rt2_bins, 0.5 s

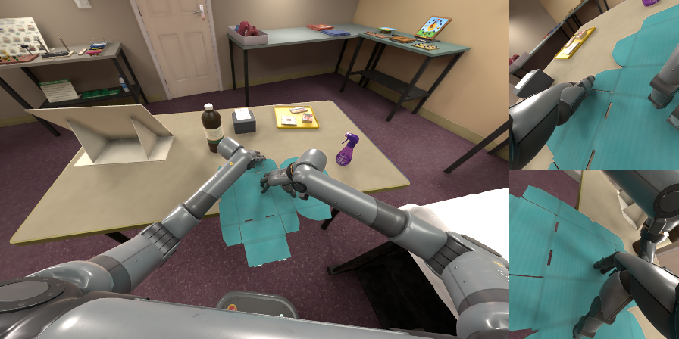R 513 -50 743, 11 -15 -98, 25 96 -11, 96, tips 17 -16 120, 29 110 122, 6 111 123, -18 110 119. L 641 76 714, -4 -1 -100, -92 38 3, 28, tips 59 -103 74, 33 -140 100, 6 -154 100, -22 -144 97. Base. Head 6 49. Camera 126 6 1308, 66 7 -75, 10 -100 0

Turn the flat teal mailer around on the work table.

0 128 128 128 128 128 128 0 128 128 128 127 124 130 128 126 128 128 128 128 98 193 128 128 127 136 184 128 128 128 128 128 128 128 129 129 128 128 128 128 128 128 128 128
